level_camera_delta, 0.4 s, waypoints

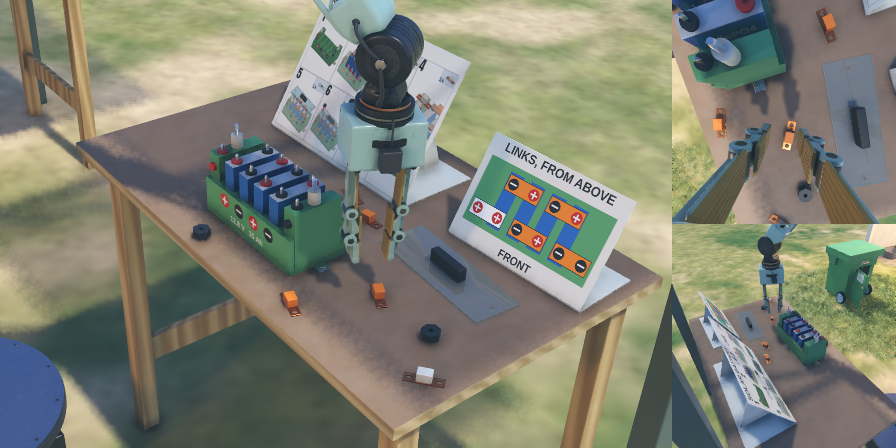R 86 892 1298, -3 100 1, 97 2 23, 44. Base. Camera 1787, 2 55 84, 100 -3 0

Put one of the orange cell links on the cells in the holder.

R516545484499507497500 B500500500
